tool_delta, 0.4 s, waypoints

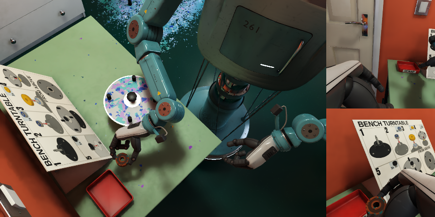R -95 803 188, -21 71 -67, -95 0 30, 23, tips 16 20 124, 16 71 125, 6 45 63. L 230 747 199, -64 71 30, 42 0 91, 17, tips 16 -25 124, 15 -70 126, 7 -44 74. Base. Camera 899, 4 91 41, 100 -4 0

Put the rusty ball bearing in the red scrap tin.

R481536480499500501485t502518496i501482495m500500500 L500500500500500500499t500500500i500500500m500500499 B504503537
